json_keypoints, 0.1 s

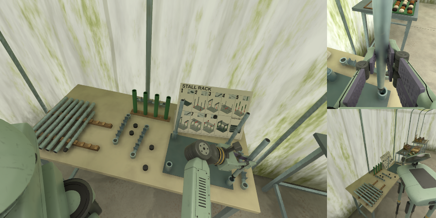R 831 -175 220, 83 -41 -38, -44 -90 1, 18. Base. Camera 344 -230 781, 43 57 -70, 84 -53 9
{"arm": {"points": [731.4, -125.3, 265.3, 839.3, -157.8, 220.1, 822.8, -191.6, 220.5]}, "base": [0.0, 0.0, 0.000]}

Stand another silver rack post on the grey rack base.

{"arm": {"points": [724.6, -127.0, 257.4, 828.6, -167.5, 212.2, 819.8, -185.4, 212.4]}, "base": [0.0, -0.2, 0.000]}
